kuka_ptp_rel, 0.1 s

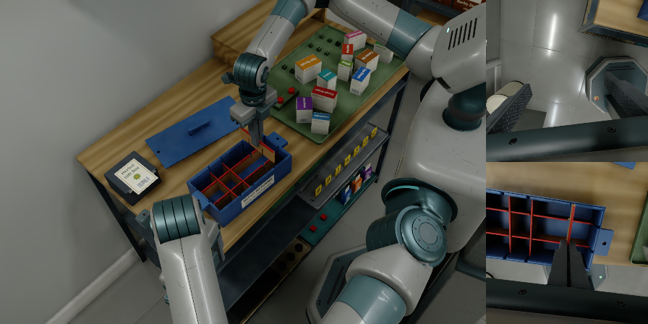R joints 103 20 -100 111 -81 81 108, 518 -22 143, 0 0 -100, -34 -94 0, 2. L joints 118 82 -90 126 -70 109 -127, 391 449 271, 0 0 -100, 9 -100 0, 128. Torso joints 650. Base. Camera 116 669 1087, 34 -51 -79, -88 -47 -8

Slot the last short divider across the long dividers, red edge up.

R: PTP_REL {A1 -0.36, A2 -0.05, A3 -0.23, A4 0.11, A5 -0.47, A6 -0.24, A7 0.19}
R: GRIP(0.0)
